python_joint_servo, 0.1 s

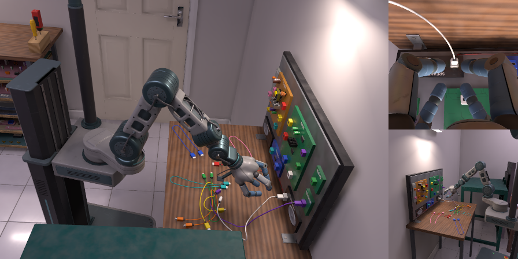R joints 27 -25 17 124 -9 -8 -54, 713 -36 154, 72 14 -68, 34 78 52, 42, tips 0 -31 157, 30 0 157, 0 30 157, -30 0 157. Torso joints 580. Base. Camera 528 -918 1068, -9 78 -62, 98 18 9
arm.servo_j([0.467, -0.442, 0.295, 2.171, -0.156, -0.131, -0.947])
arm.gripper.move(0.042)
arm.move_thumb(0.000, -0.031, 0.157)
arm.move_index(0.030, 0.000, 0.157)
arm.move_middle(0.000, 0.030, 0.157)
arm.move_ring(-0.030, 0.000, 0.157)
torso.move(0.580)
base.move(0.000, 0.000, 0.000)

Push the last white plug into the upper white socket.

arm.servo_j([0.473, -0.446, 0.266, 2.189, -0.158, -0.117, -0.947])
arm.gripper.move(0.043)
